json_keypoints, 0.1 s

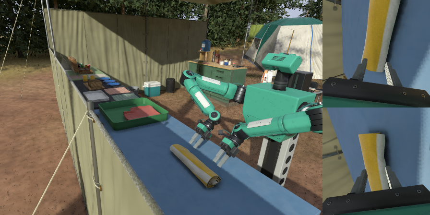R 581 -136 74, 73 -1 -68, -68 1 -73, 45. L 585 62 74, 74 1 -67, -67 2 -74, 44. Base. Camera 1278 626 670, -49 -80 -34, -86 51 3
{"right": {"points": [493.2, -135.2, 155.8, 603.0, -136.1, 97.5, 558.4, -135.7, 49.9]}, "left": {"points": [495.7, 60.6, 154.3, 563.3, 62.9, 50.1, 606.3, 61.7, 97.8]}, "base": [0.0, 0.0, 0.000]}

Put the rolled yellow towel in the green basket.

{"right": {"points": [507.7, -136.7, 186.5, 613.0, -137.4, 117.2, 552.7, -136.8, 68.8]}, "left": {"points": [511.9, 60.0, 186.0, 558.2, 61.8, 68.8, 617.9, 60.7, 117.8]}, "base": [-0.2, 0.2, 0.000]}
